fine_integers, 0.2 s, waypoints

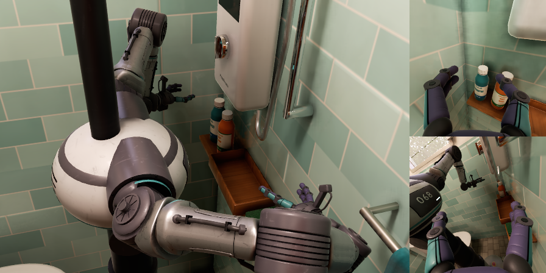R 295 -110 301, -15 99 -7, 94 12 -33, 83, tips 0 -50 96, 8 49 97, -8 49 97. L 240 442 226, 90 42 -11, 42 -91 -4, 51, tips 0 31 97, 8 -31 98, -8 -31 98. Camera -36 -631 844, 25 78 -58, 96 -29 3
29531,-11038,30136,-13134,-10914,-8225,8320,0,-4983,9610,760,4898,9687,-760,4898,9687,24017,44192,22594,-20904,-4203,-18522,5070,0,3072,9714,760,-3128,9766,-760,-3128,9766

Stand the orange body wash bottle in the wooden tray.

29518,-11042,30139,-13131,-10915,-8226,8320,0,-4982,9610,760,4898,9687,-760,4898,9687,25996,41772,18403,-21201,-4291,-18629,6643,0,3916,9654,760,-3894,9690,-760,-3894,9690
